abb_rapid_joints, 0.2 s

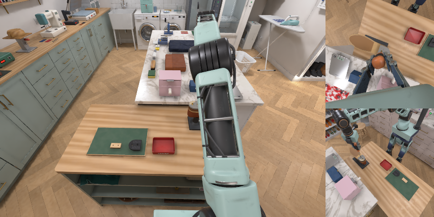R joints -9 50 -27 47 12 91 134, 644 -63 341, -10 -13 -99, -58 81 -4, 31. Torso joints 445. Base. Camera 2 136 765, 72 1 -69, 2 -100 0
MoveAbsJ [-8.5,50.3,-27.4,46.8,12.4,90.9,133.6], vmax, fine, tool0;
g_MoveTo 31.3;
Set_torso [444.8];
Set_base [0.0,0.0,0.0];

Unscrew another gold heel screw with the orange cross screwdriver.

MoveAbsJ [-8.7,50.3,-27.3,47.8,12.3,89.9,133.4], vmax, fine, tool0;
g_MoveTo 0.0;
Set_base [0.0,0.2,0.0];
